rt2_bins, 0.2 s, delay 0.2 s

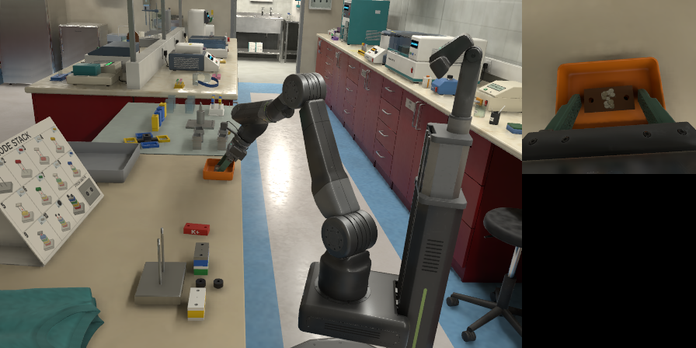R 567 -389 22, 56 14 -82, 23 -97 0, 84. Base. Camera 65 1204 664, 20 -91 -37, -97 -23 4

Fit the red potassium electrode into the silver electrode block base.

0 120 158 142 128 128 156 60 128 128 128
